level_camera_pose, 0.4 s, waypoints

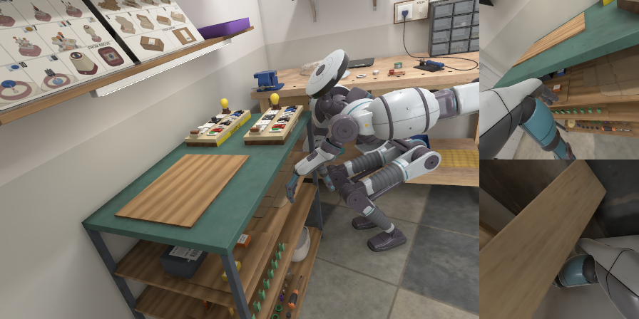R -3 1220 2167, 13 -59 80, 16 81 57, 106, tips 30 58 150, 38 177 119, 6 190 125. L 130 604 875, -1 100 -1, 100 1 9, 119, tips 22 14 152, 30 -130 154, 6 -130 154. Base. Camera 1385, -9 44 89, 98 20 0
R499805792513441580516581557106t500500500i500500500m500500500 L532651469499600499600501509119t500500500i500500500m500500500 B500500500

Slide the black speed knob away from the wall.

R500805794514442580515581556105
